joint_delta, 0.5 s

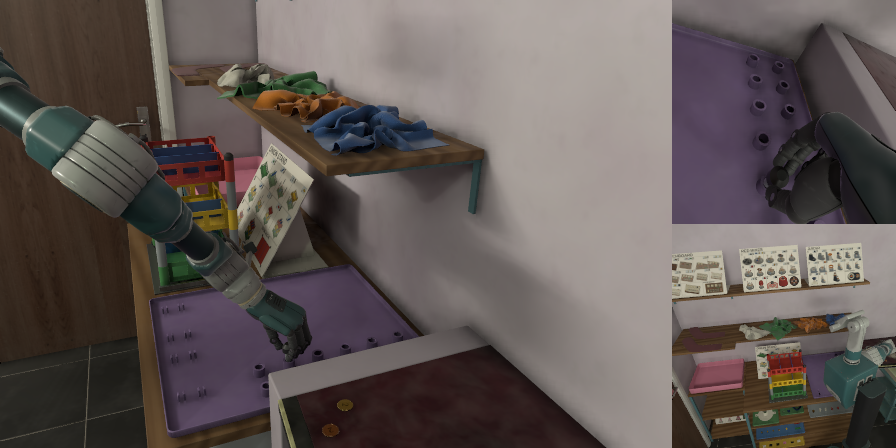R joints 42 67 -91 84 13 -43 125, 465 -454 57, 12 8 -99, 62 -79 1, 19, tips 15 27 124, 21 61 126, 4 60 125, -13 55 122, -28 58 110. Torso joints 880. Base. Camera -66 -1144 679, 64 67 -38, 73 -69 1

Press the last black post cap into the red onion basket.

R516532509548526479471484t502513498i500493498m500497499r500500500l500500500 B500500500
